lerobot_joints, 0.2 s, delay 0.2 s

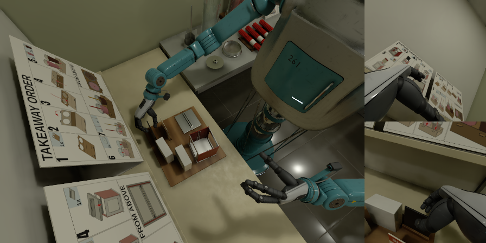R joints 35 27 -21 64 51 -47 15, 601 -265 127, 6 47 -88, 99 -13 0, 27, tips 16 25 124, 21 67 125, 4 69 125. L joints 8 44 -25 114 9 10 108, 461 135 384, 25 -97 4, -90 -24 -37, 96, tips 15 12 123, 21 -106 124, 4 -106 125. Torso joints 454. Base. Camera 671 111 883, -24 -37 -90, -81 58 -2
{"right_j1.pos": 34.9, "right_j2.pos": 26.6, "right_j3.pos": -21.3, "right_j4.pos": 63.7, "right_j5.pos": 51.5, "right_j6.pos": -47.5, "right_j7.pos": 15.3, "right_grip.pos": 29, "right_thumb_x.pos": 15.6, "right_thumb_y.pos": 25.2, "right_thumb_z.pos": 124.3, "right_index_x.pos": 21.0, "right_index_y.pos": 66.7, "right_index_z.pos": 125.4, "right_middle_x.pos": 4.2, "right_middle_y.pos": 68.6, "right_middle_z.pos": 125.0, "left_j1.pos": 8.3, "left_j2.pos": 44.0, "left_j3.pos": -25.2, "left_j4.pos": 114.3, "left_j5.pos": 8.8, "left_j6.pos": 10.1, "left_j7.pos": 108.3, "left_grip.pos": 100, "left_thumb_x.pos": 15.1, "left_thumb_y.pos": 11.9, "left_thumb_z.pos": 123.1, "left_index_x.pos": 21.2, "left_index_y.pos": -105.6, "left_index_z.pos": 124.3, "left_middle_x.pos": 4.1, "left_middle_y.pos": -106.1, "left_middle_z.pos": 125.3, "t1.pos": 454.0, "forward.pos": 0.0, "left.pos": 0.0, "turn_left.pos": 0.0}

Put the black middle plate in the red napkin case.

{"right_j1.pos": 34.8, "right_j2.pos": 25.3, "right_j3.pos": -21.5, "right_j4.pos": 61.0, "right_j5.pos": 51.6, "right_j6.pos": -45.3, "right_j7.pos": 13.7, "right_grip.pos": 15, "right_thumb_x.pos": 14.6, "right_thumb_y.pos": 31.4, "right_thumb_z.pos": 124.4, "right_index_x.pos": 21.0, "right_index_y.pos": 58.7, "right_index_z.pos": 125.4, "right_middle_x.pos": 4.3, "right_middle_y.pos": 62.2, "right_middle_z.pos": 125.0, "left_j1.pos": 8.3, "left_j2.pos": 44.0, "left_j3.pos": -25.2, "left_j4.pos": 114.3, "left_j5.pos": 8.8, "left_j6.pos": 10.1, "left_j7.pos": 108.3, "left_grip.pos": 100, "left_thumb_x.pos": 15.1, "left_thumb_y.pos": 11.9, "left_thumb_z.pos": 123.1, "left_index_x.pos": 21.2, "left_index_y.pos": -105.6, "left_index_z.pos": 124.3, "left_middle_x.pos": 4.1, "left_middle_y.pos": -106.1, "left_middle_z.pos": 125.3, "t1.pos": 454.1, "forward.pos": -0.2, "left.pos": 0.2, "turn_left.pos": 0.0}
